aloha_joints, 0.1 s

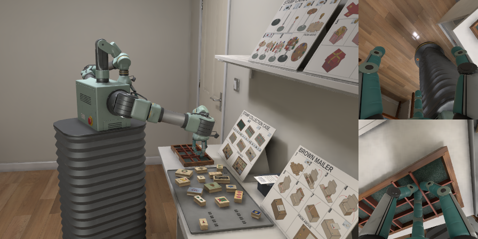R joints 71 31 -80 91 -145 114 10, 524 -169 853, -1 -7 -100, -98 -19 3, 1, tips 0 -7 146, 10 6 147, -7 3 146. L joints 110 73 -78 133 -115 138 -27, 303 332 1114, 0 -1 -100, 76 -65 0, 142, tips 0 82 147, 71 -41 147, -71 -41 147. Torso joints 376. Base. Camera -600 -1502 1507, 57 78 -25, 81 -58 2
[1.925, 1.271, -1.359, 2.326, -2.013, 2.401, -0.472, 1.00, 0.000, 0.082, 0.147, 0.071, -0.041, 0.147, -0.071, -0.041, 0.147, 1.246, 0.536, -1.404, 1.585, -2.535, 1.997, 0.172, 0.01, 0.000, -0.007, 0.146, 0.010, 0.006, 0.147, -0.007, 0.003, 0.146, 0.376, 0.000, 0.000, 0.000]

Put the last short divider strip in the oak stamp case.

[1.925, 1.270, -1.358, 2.327, -2.012, 2.401, -0.470, 1.00, 0.000, 0.082, 0.147, 0.071, -0.041, 0.147, -0.071, -0.041, 0.147, 1.240, 0.532, -1.406, 1.583, -2.538, 1.995, 0.177, 0.00, 0.000, 0.000, 0.143, 0.001, 0.000, 0.141, 0.001, 0.000, 0.142, 0.376, 0.000, 0.000, 0.000]
